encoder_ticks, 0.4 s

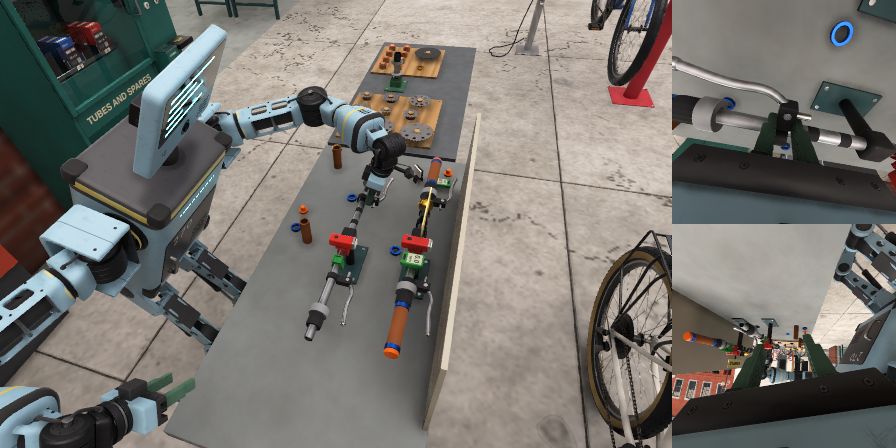R joints 101 105 -71 107 -33 79 82, 358 -432 229, 17 78 -60, -97 1 -25, 52. L joints 128 34 -101 69 -72 99 34, 574 266 148, -26 -1 -97, 0 -100 1, 21. Torso joints 388. Base. Camera 798 -620 987, -25 65 -72, 95 30 -6
3195,3243,1246,3267,1673,2943,2978,52,3500,2438,895,2836,1230,3178,2439,21,388,0,0,2048

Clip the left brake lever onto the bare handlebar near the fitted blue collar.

3195,3241,1246,3267,1673,2942,2979,52,3477,2437,890,2836,1219,3158,2437,0,388,0,0,2048
